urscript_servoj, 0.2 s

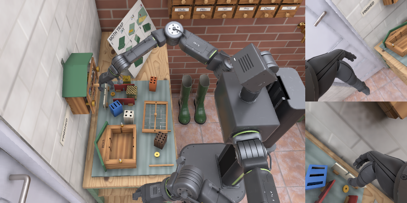R joints 109 41 -119 80 81 -48 47, 663 -243 938, -1 0 -100, 100 -1 -1, 37, tips 13 14 104, 20 64 106, 5 63 106, -8 34 56, -18 33 50. L joints 162 75 -130 113 96 -81 34, 448 352 1139, 0 0 -100, -100 0 0, 81, tips 13 11 103, 20 -89 104, 6 -90 105, -8 -34 56, -18 -33 50. Torso joints 647. Base. Camera 457 539 1953, -3 -56 -83, -100 4 1
servoj([1.8994, 0.7072, -2.0779, 1.3903, 1.4119, -0.8395, 0.8139]) # right
rq_move(139) # right
set_thumb([0.013, 0.014, 0.104]) # right
set_index([0.020, 0.064, 0.106]) # right
set_middle([0.005, 0.063, 0.106]) # right
set_ring([-0.008, 0.034, 0.056]) # right
set_little([-0.018, 0.033, 0.050]) # right
servoj([2.8279, 1.3118, -2.2715, 1.9643, 1.6681, -1.4170, 0.5928]) # left
rq_move(0) # left
set_thumb([0.013, 0.011, 0.103]) # left
set_index([0.020, -0.089, 0.104]) # left
set_middle([0.006, -0.090, 0.105]) # left
set_ring([-0.008, -0.034, 0.056]) # left
set_little([-0.018, -0.033, 0.050]) # left
set_torso([0.647])
set_base([0.000, 0.000, 0.0000])

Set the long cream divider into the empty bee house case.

servoj([1.8002, 0.7040, -2.0678, 1.2588, 1.4320, -0.7556, 0.7088]) # right
rq_move(182) # right
set_thumb([0.013, 0.021, 0.104]) # right
set_index([0.020, 0.058, 0.105]) # right
set_middle([0.005, 0.058, 0.106]) # right
set_little([-0.018, 0.033, 0.049]) # right
servoj([2.8285, 1.3125, -2.2714, 1.9646, 1.6682, -1.4180, 0.5925]) # left
set_thumb([0.013, 0.010, 0.103]) # left
set_little([-0.017, -0.033, 0.051]) # left
set_base([0.000, 0.000, 0.0002])
